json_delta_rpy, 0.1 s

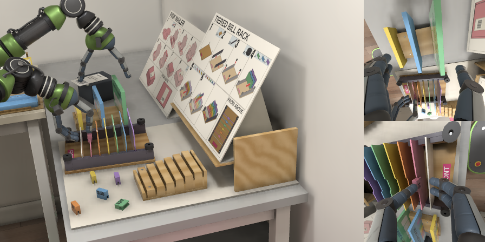R 437 24 83, 35 -3 -94, -93 10 -35, 24, tips 0 -22 145, 12 18 146, -12 18 146. L 549 245 166, 0 0 -100, 96 -28 0, 126, tips 0 75 145, 12 -74 146, -12 -74 147. Base. Camera 352 -1324 691, 25 88 -41, 95 -29 -5

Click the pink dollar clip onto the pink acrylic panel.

{"right": {"grip": 0.07, "thumb": {"thumb_x": 0.0, "thumb_y": 1.1, "thumb_z": -0.3}}}
